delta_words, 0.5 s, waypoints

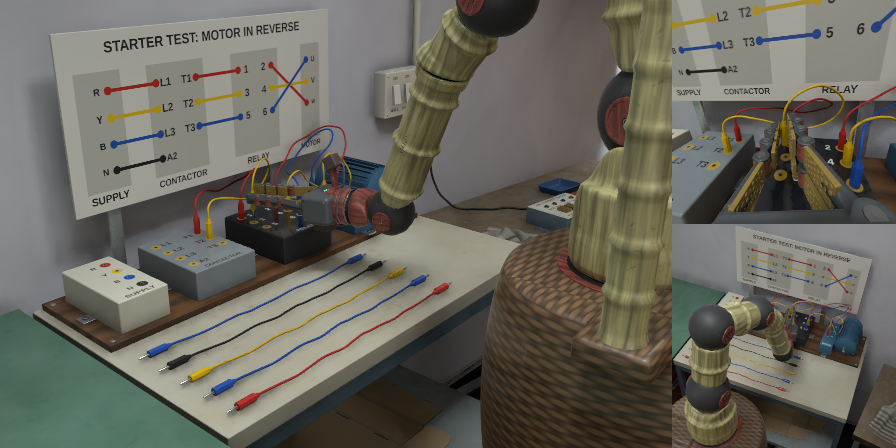R -149 440 1305, -87 7 49, 49 1 87, 10. Base. Camera 561, 0 35 93, 100 1 0

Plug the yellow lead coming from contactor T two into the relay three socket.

R right 2 down 13 close 10 B500500500
